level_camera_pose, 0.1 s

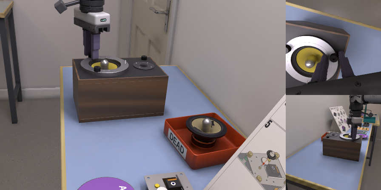R -126 279 818, 0 100 0, -67 0 75, 26. Base. Camera 433, 4 44 90, 100 -8 0
R469570455500600500433500575026 B500500500

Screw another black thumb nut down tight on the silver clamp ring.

R469570455500600500405500531026
